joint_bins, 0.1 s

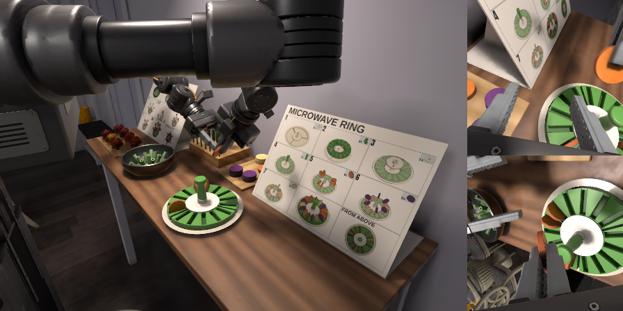R joints 91 27 -102 104 -49 20 -34, 461 -44 192, -24 54 -81, 34 -73 -59, 6. L joints 74 42 -102 119 -15 -20 -102, 500 50 162, 36 -75 -56, -90 -44 1, 60. Torso joints 806. Base. Camera 206 -695 497, 37 83 -43, 91 -42 -4

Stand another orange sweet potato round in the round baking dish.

131 127 124 143 122 113 139 14 134 120 127 113 116 136 136 139 128 128 128 128
